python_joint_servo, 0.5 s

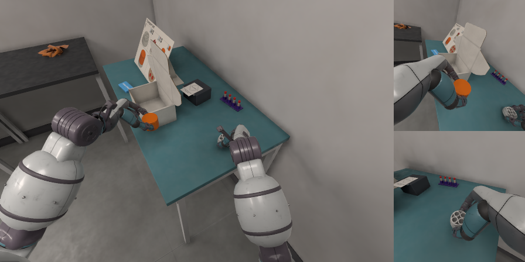R joints 17 5 -19 113 -10 -70 68, 660 -47 37, 34 46 -82, 81 -59 0, 32, tips 22 22 153, 22 93 154, 9 55 79. L joints 10 34 3 130 35 -67 66, 596 258 184, 33 -63 -71, -88 -47 1, 31, tips 21 -22 153, 22 -92 154, 9 -55 79. Torso joints 549. Base. Head 7 48. Camera 131 10 676, 66 9 -75, 13 -99 0
right.servo_j([0.292, 0.082, -0.328, 1.980, -0.169, -1.230, 1.194])
right.gripper.move(0.032)
right.move_thumb(0.022, 0.022, 0.153)
right.move_index(0.022, 0.093, 0.154)
right.move_middle(0.009, 0.055, 0.079)
left.servo_j([0.173, 0.593, 0.053, 2.262, 0.609, -1.174, 1.152])
left.gripper.move(0.031)
left.move_thumb(0.021, -0.022, 0.153)
left.move_index(0.022, -0.092, 0.154)
left.move_middle(0.009, -0.055, 0.079)
torso.move(0.549)
base.move(0.000, 0.000, 0.000)
head.move(0.130, 0.845)

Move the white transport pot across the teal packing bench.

right.servo_j([0.294, 0.140, -0.374, 1.956, -0.154, -1.200, 1.268])
right.gripper.move(0.017)
right.move_thumb(0.024, 0.056, 0.145)
right.move_index(0.027, 0.059, 0.145)
left.servo_j([0.066, 0.473, -0.055, 2.126, 0.453, -0.949, 1.080])
left.gripper.move(0.016)
left.move_thumb(0.024, -0.056, 0.144)
left.move_index(0.027, -0.059, 0.145)
head.move(0.128, 0.845)
